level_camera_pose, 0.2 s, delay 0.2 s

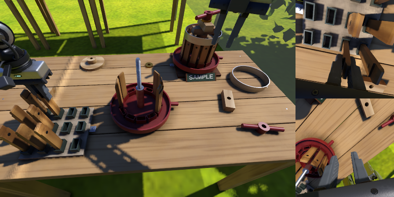R 194 177 353, 0 100 -1, 90 0 -44, 25. L -341 346 309, 0 100 0, -100 0 -5, 11. Base. Head -3 49. Camera 465, 0 76 65, 100 0 0
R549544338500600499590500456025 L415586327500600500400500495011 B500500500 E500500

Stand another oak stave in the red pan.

L419579327500600500400500499000 E499500
